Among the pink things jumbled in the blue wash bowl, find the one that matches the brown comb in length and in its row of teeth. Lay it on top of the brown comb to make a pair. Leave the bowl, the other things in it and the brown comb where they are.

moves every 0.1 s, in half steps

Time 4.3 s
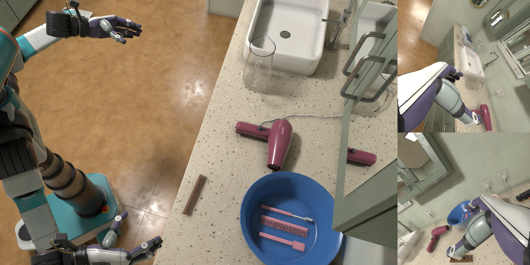C561 R457697291554532578583496445093t515490622i521603619m504605623r487605619l472601598e377758281 L438679443590522461470465411093t515510622i521397619m504395623r487394619l472399598e362712495

R498498500 L498498500
Rm500499500
R500500500i498500500m500485501r500493502l500498501 L500500500
Ri496500500m500461494r500464501l501481507
Ri495500500m501442477r501442485l504457503
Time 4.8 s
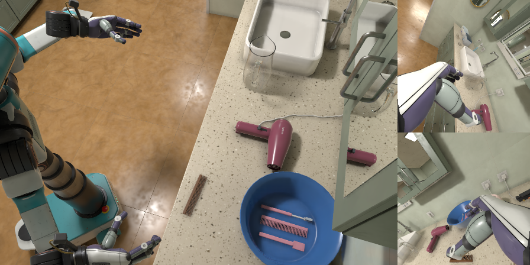C561 R457697290554532578583496445087t515490622i519603619m504579622r487585623l472592603e377758281 L438679443590522461470465411093t515510622i521397619m504395623r487394619l472399598e362712495

Rm502447465r503438464l509439482
Rm502469470r504459461l509450468
Ri499500500m501488483r503482471l507473470
Rm501497493l503492483
hold
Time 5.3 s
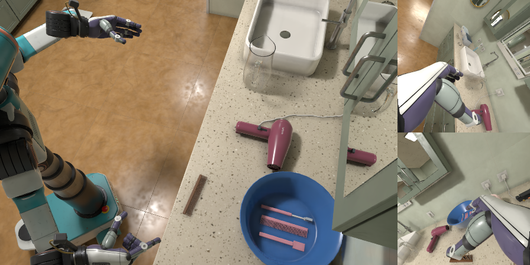C561 R457697290554532578583496445065t515490622i516603619m506537588r491531580l481533573e377758281 L438679443590522461470465411093t515510622i521397619m504395623r487394619l472399598e362712495

R508502501t500504500i500497501r500500497l501499497
R520506503t500508500i500494502
R543514507496504506500t500510500i499491503l501500499
R569522512493510514500t500511500i499490503
R587526515491516521500t500510496i499489497
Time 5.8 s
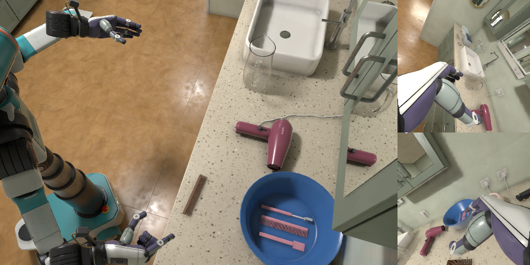C561 R470701293555538575581500441048t515502622i515593621m506537587r491532578l482532571e380756279 L438679443590522462470465411093t515510622i521397619m504395623r487394619l472399598e362712495

R595528518490520525500t500512489i500489491
R597530518490524527500t500510487i501489485
R597532518490526525500t501509488i502490486
R597530518489526523500i501497493
R599530520491528523500t501505496i501497496
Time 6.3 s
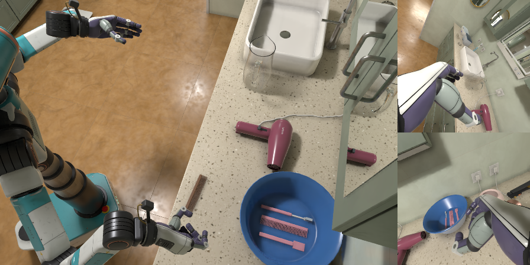C561 R497711297557558557565511424026t516516607i516579606m506537587r491532578l482532571e394740271 L438679443590522462470465411093t515510622i521397619m504395623r487394619l472399598e362712495

R595530520491528521500t500507499i501494498m500499499r500499498l501500499e565410478
R591528518491528517500t500501499i500499499m499500500r500500499l501500500e565396482 L500498500
R579522513493524512500t500500499e555392487
R555516507495518508500t500499500m500500501e535402488
R535510508496512506500i500501500e523400489 L496500500
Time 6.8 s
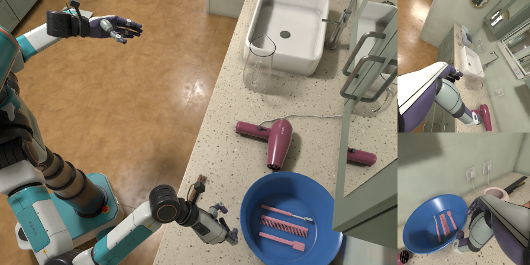C561 R518718301559570541546512412023t516519606i516578605m506536587r491532578l482532570e409713266 L438679443590522462470465411093t515510622i521397619m504395623r487394619l472399598e362712495

R526508502496512504500e517378491
R528506496496512504500e514344499
R528508500498510504500
R533512512498510506500
R551516511496516506500e559386578
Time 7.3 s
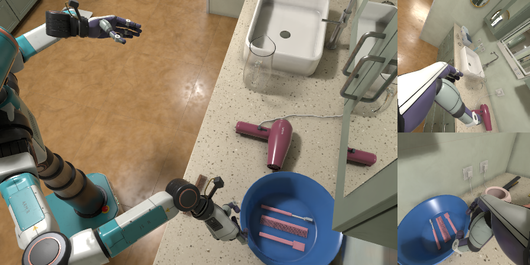C561 R527722301560574532535512407023t516519606i517578605m506536587r491532578l482532570e416677270 L438679443590522462470465411093t515510622i521397619m504395623r487394619l472399598e362712495

R567524512495522508500e579398613
R575530513493526508500e590438633 L502498500
R583536513491528509500
R585544511489528509500
R579554507486522505500
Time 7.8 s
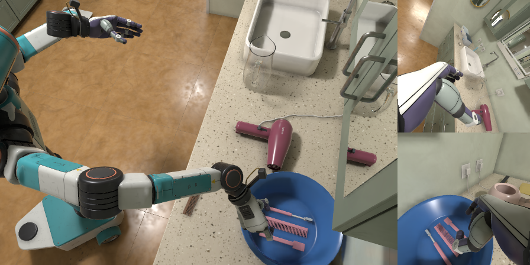C561 R549733305559580511511505401023t516519606i517578605m506536587r491532578l482532570e439666305 L438679443590522462471465411093t515510622i521397619m504395623r487394619l472399598e362712495

R558550502488514503500 L496500500
R532532496e532556558
R514520495498502500500e512520539 L500498498
R504518496498500500500e509498552
R504506494498500498500e508490558
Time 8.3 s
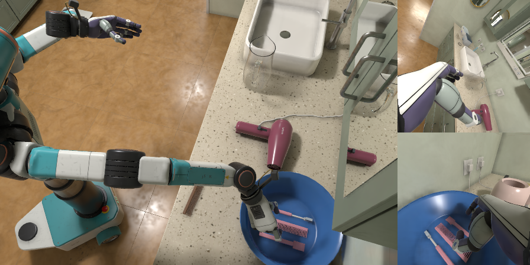C561 R556742304558581505507501400023t516519606i517578605m506536587r491532578l482532570e448678324 L438679443590522462470465411093t515510622i521397619m504395623r487394619l472399598e362712495

R506488496e504492532
hold
hold
hold
R500500502
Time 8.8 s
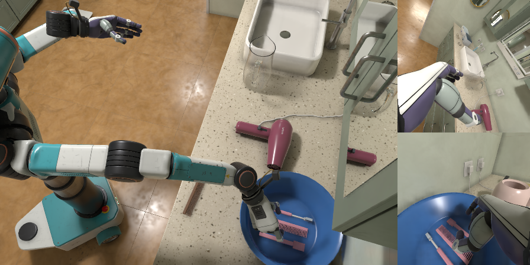C561 R557740304559581504507500400023t516519606i517578605m506536587r491532578l482532570e448677328 L438679443590522461470465411093t515510622i521397619m504395623r487394619l472399598e362712495

hold
R500498500 L500500500
L500504500e506514496
R500498500 L500508500e511524489
Re500504502 L500510498e513528489
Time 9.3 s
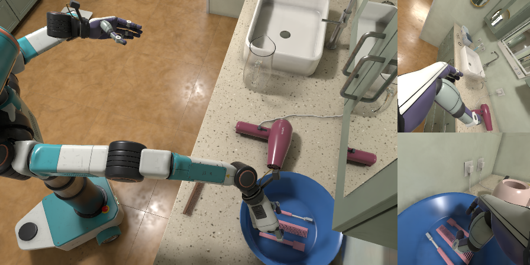C561 R557740304559581504507500400023t516519606i517578605m506536587r491532578l482532570e448678328 L438681443590522461470465411093t515510622i521397619m504395623r487394619l472399598e363715494

L500512500e513530489
L498516500e513534489
Re500504498 L500518500e513534489
Re500506500 L500522500e515538489
R500498500e500506500 L500526500e515540489
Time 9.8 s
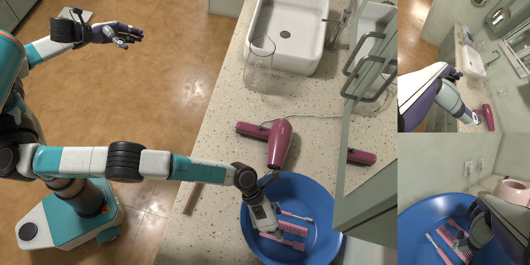C561 R557740304559581504507500400023t516519606i517578605m506536587r491532578l482532570e448679328 L438686443590522461470465411093t515510622i521397619m504395623r487394619l472399598e366725491

Re498506498 L500528500e515542489
Re498508496 L498530500e515544489
Re498508496 L498532498e517546489
Re498508496 L500534500e519548489
Re498510496 L500536500e519550489
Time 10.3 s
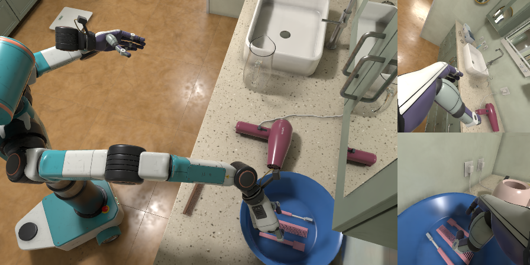C561 R557740304559581504507500400023t516519606i517578605m506536587r491532578l482532570e448681327 L438696443590522461470465411093t515510622i521397619m504395623r487394619l472399598e371738488

R498496498e498512496 L500538500e519550489
Re496514496 L500540500e521552489
Re496516496 L498540498e521554489
Re498516496 L498540498500500500500e518550493
Re498516498 L500542500e512544501
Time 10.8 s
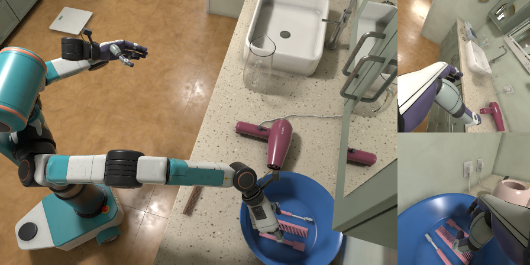C561 R557740304559581504507500400023t516519606i517578605m506536587r491532578l482532570e446684326 L438708443589522461470465411093t515510622i521397619m504395623r487394619l472399598e376753486

Re498518498 L500544502e507538510
Re498518498 L498546502e501530518
Re498520498 L498544500e500526524
Re498520498 L500542500e501524524
Re498520498 L500544498e501524522
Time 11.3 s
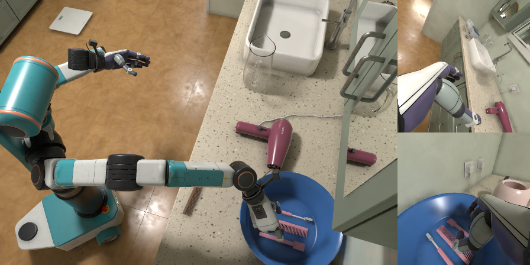C561 R557740304559581504507500400023t516519606i517578605m506536587r491532578l482532570e445689325 L439720443590522461470465411093t515510622i521397619m504395623r487394619l472399598e377761491

R498500498500502500500e498520496 L500542498e503522520
Re498522498 L502544502498500502500e505530516
Re498522498 L508552505498500504500e506544508
Re498522498 L512554507498500504500e508550505
Re498522500 L512556507498500504500e508552503
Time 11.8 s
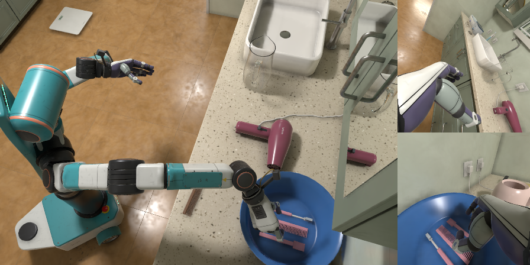C561 R557740304559581504506500400023t516519606i517578605m506536587r491532578l482532570e445695325 L441735445589524461471463412093t515510622i521397619m504395623r487394619l472399598e378772494

Re498522500 L512556507498500504500e508552503
Re498524500 L512554507496500504500e510550503
Re498526502 L512550505496500504500e514546503
R500500500e500526502 L510546505498500504500e516544503
Re500522502 L508542505498500504500e512540501
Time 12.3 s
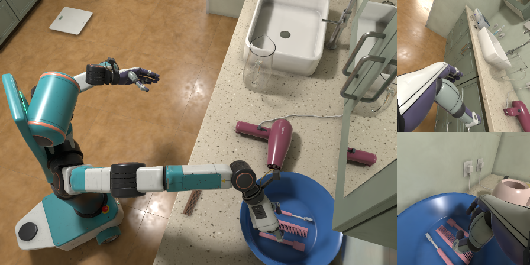C561 R557740304559581504506500400023t516519606i517578605m506536587r491532578l482532570e444702325 L444749446588526461473459413093t515510622i521397619m504395623r487394619l472399598e382785495

Re500518502 L508538503498500504500e506536502
Re500514502 L508534503498500504500e504532502
Re500514502 L506532504e502528502
R500502500e502512502 L504526502498500502500e502524502
Re500510502 L504520502e502518502
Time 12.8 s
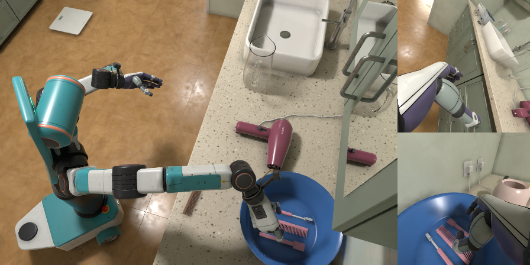C561 R557740304559581504506500400023t516519606i517578605m506536587r491532578l482532570e444706325 L446758447587528460474457413093t515510622i521397619m504395623r487394619l472399598e383794496

R500500500 L502514502500500502500e500514502
R500502500 L502512502e500510500
hold
hold
hold
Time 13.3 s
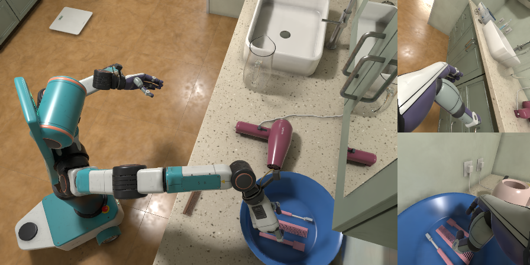C561 R557740304559581504506500400023t516519606i517578605m506536587r491532578l482532570e444707325 L447760448587529460475457413093t515510622i521397619m504395623r487394619l472399598e383796496

R502510502
R506524504500500502500e512516495
R514544505499502508500e528536496
R523564509499504514500e540554505
R525574508499506518500e553572513
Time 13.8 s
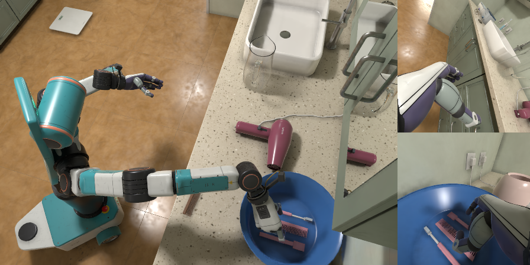C561 R561752306552585502504500400023t516519606i517578605m506536587r491532578l482532570e450714326 L446760448587529460475457413093t515510622i521397619m504395623r487394619l472399598e383796496

R524576506499508518500e556586523
R522572505499506514500
R516560505501504510500
R510540503
R508530501 L496498500
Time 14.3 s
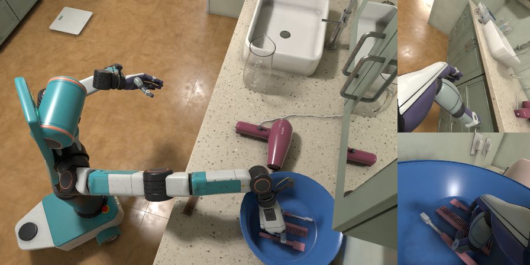C561 R565769307544590500500500400023t516519606i517578605m506536587r491532578l482532570e461733332 L446760447587529460475457413093t515510622i521397619m504395623r487394619l472399598e384796496

R506522502
R502514500
hold
R502512500
hold
Rt498500500
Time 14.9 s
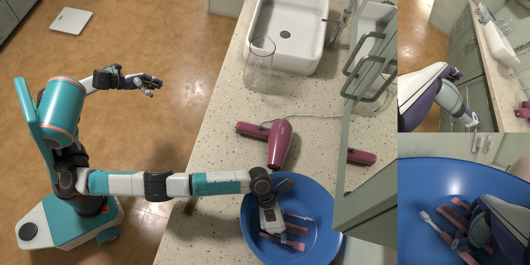C561 R566770307544590501500501400023t517519606i517578605m506536587r491532578l482532570e462734332 L446760448587529460475457413093t515510622i521397619m504395623r487394619l472399598e383796496

Rt499502499i500498500
R502510500t499501500i500499500
R502508500t500507499i501493499m500500498r500499498l501500499
Rt500514496i502486495m500498496r500499496l501499497
Rt501519494i503482493m500498496l502499496
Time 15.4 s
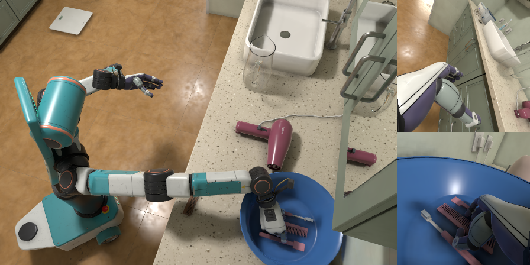C561 R566770307544590501500501400010t518526604i518568603m506535584r491531576l482532568e462734332 L446760448587529460475457413093t515510622i521397619m504395623r487394619l472399598e383796496

Rt499498500i499503501m500501502r500500501l500501502
Rt498491502m500501503l500501502
Rt498485503
Rt497489502m500501501l500500502
Rt497493501
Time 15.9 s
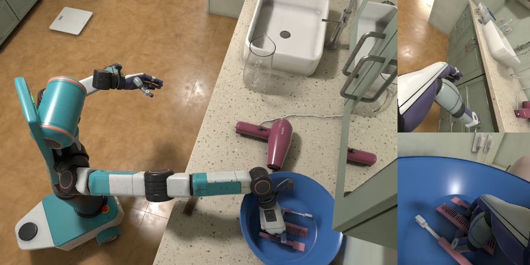C561 R566770307544590501500501400021t518519606i517574605m506536587r491531578l482532570e462734332 L446760448587529460475457413093t515510622i521397619m504395623r487394619l472399598e383796496

R500504500
Rt497498499
Rt497500498
Rt497501498
R500498502
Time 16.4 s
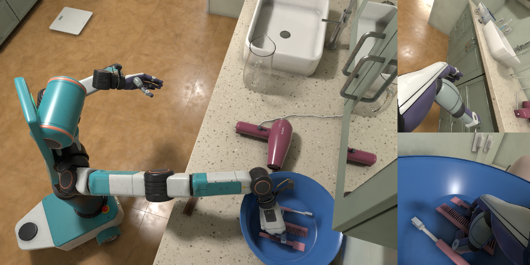C561 R566771307544590501500501400021t516519606i517574605m506537587r491531578l481532571e462734332 L446760448587529460475457413093t515510622i521397619m504395623r487394619l472399598e383796496

R500490502t498501498
R496474500t500501498
R494466500t501501499
R490462503
R488462503t501500500
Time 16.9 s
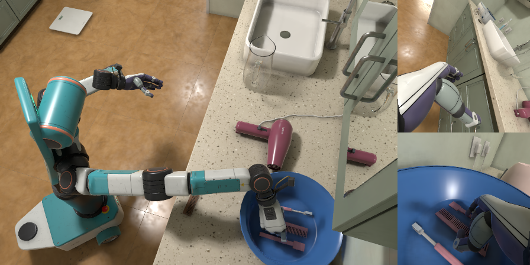C561 R564763307544590500500500400019t516522605i517574605m506537587r491531578l481532571e461732333 L446760447587529460475457413093t515510622i521397619m504395623r487394619l472399598e384796496

R492474501t501500500 L500500500
R498490502 L500500500
L500500500
hold
R498500500
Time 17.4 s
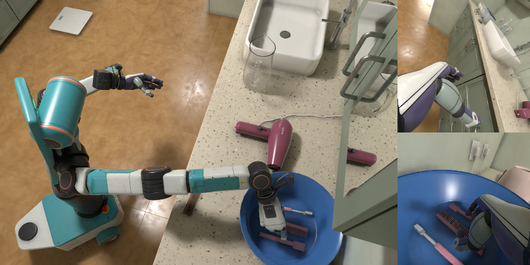C561 R564761307544590500500500400019t517522605i517574605m506537587r491531578l481532571e460730333 L446760448587529460475457413093t515510622i521397619m504395623r487394619l472399598e384796496

hold
R498498496i500500501
R498498496t501496505i499506507
Rt502488513i498516514
Rt500477516i499525512
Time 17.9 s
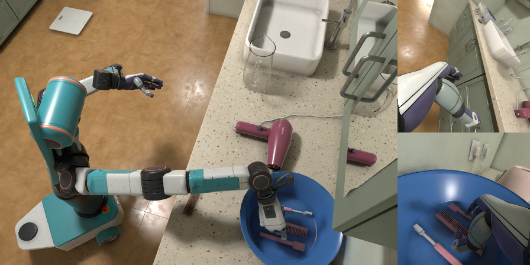C561 R564761307544590500500500400031t518515613i515584616m506537587r491531578l481532571e460730332 L446760448587529460475457413093t515510622i521397619m504395623r487394619l472399598e384796496

Rt496474512i500520507
Rt499481505
Rt500489501i500506499
hold
hold
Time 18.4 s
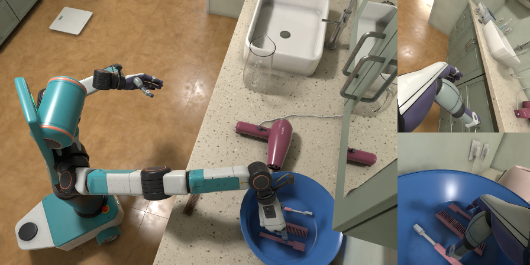C561 R564761307544590500500500400064t517491622i515603618m506537587r491531578l481532571e460730332 L446760448587529460475457413093t515510622i521397619m504395623r487394619l472399598e384796496

Rt498504500i500499501
Rt498508500i500495502
Rt498511500i500492503
Rt500511500i500491502
Rt500511500i500490502
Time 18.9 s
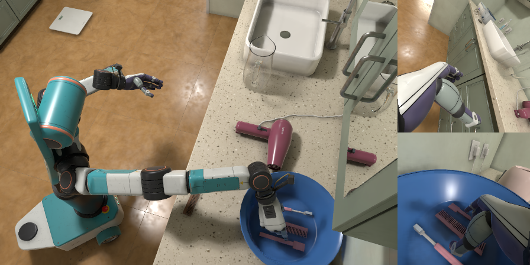C561 R564761307544590500500500400048t515502622i515594621m506537587r491531578l481532571e460730332 L446760447587529460475457413093t515510622i521397619m504395623r487394619l472399598e384796496

Rt500511500i500490502
Rt500510500i500494501
Rt500507500i500494501
Rt500505500i500493501
Rt500504500i500490500
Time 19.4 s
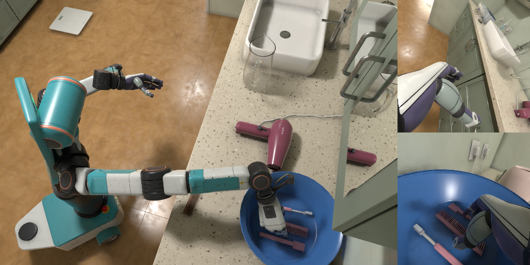C561 R564761307544590500500500400030t515515622i515583623m506537587r491531578l481532571e460730332 L446760448587529460475457413093t515510622i521397619m504395623r487394619l472399598e384796496

Rt500504500i500496500
Rt500505500i500498500
Rt500499500i500497500
Rt500499500
Rt500500499
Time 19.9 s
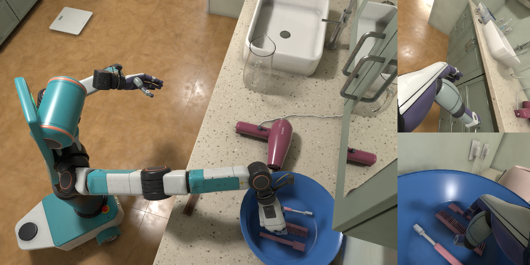C561 R564761307544590500500500400024t515517622i516576623m506537587r491531578l481532571e460730332 L446760448587529460475457413093t515510622i521397619m504395623r487394619l472399598e384796496

Rt500503500
Rt500505499i500493499m500499499r500500499l501500499
Rt500499500i499500500m500499500l501501500
Rt500501500i500499500
Ri500503500
Rt500501500m500501500
hold
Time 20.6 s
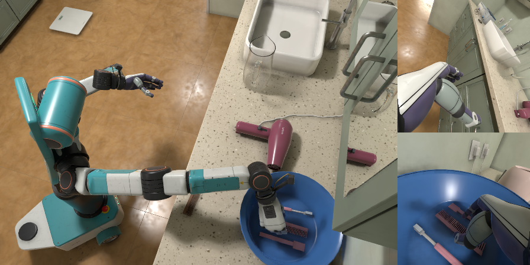C561 R564761307544590500500500400020t515520622i516574623m506536587r492531578l482532570e460730332 L446760448587529460475457413093t515510622i521397619m504395623r487394619l472399598e384796496

hold
hold
hold
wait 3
R500506500500502500500
R500514500
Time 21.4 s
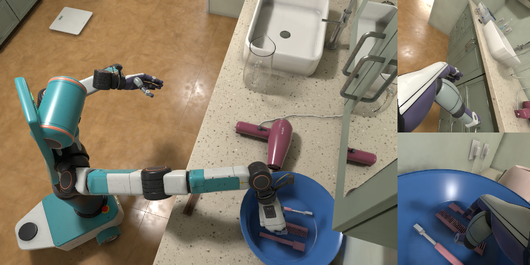C561 R564762307544590500499500400020t515520622i516575623m506537587r492531578l482532570e460730333 L446760448587529460475457413093t515510622i521397619m504395623r487394619l472399598e383796496

R504522500500502500500
R504524498500504500500 L500500500
R502518498 L500500500
R500510498 L500498500
R500506498
